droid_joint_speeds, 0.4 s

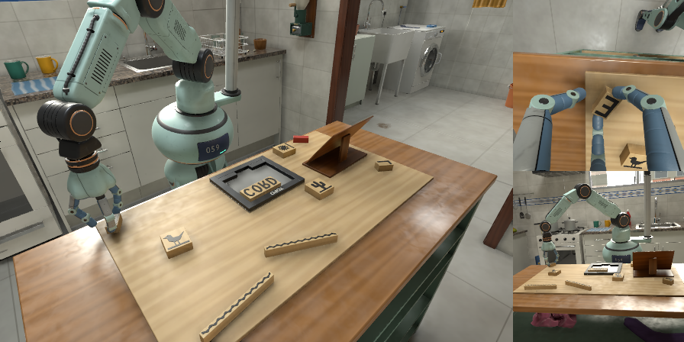R joints 56 43 86 10 47 -124, 303 -475 36, 1 0 -100, 47 88 0, 47, tips 0 -30 146, 28 15 147, -28 15 147. Torso joints 269. Base. Camera 943 -547 496, -64 55 -53, 66 75 -2

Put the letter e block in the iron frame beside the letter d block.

[-0.10, -0.29, 0.18, -0.04, 0.10, 0.61, 0.78, 0.000, 0.000, 0.000, -0.005, -0.001, -0.003, 0.003, 0.002, -0.002, 0.000, 0.000, 0.000, 0.000]
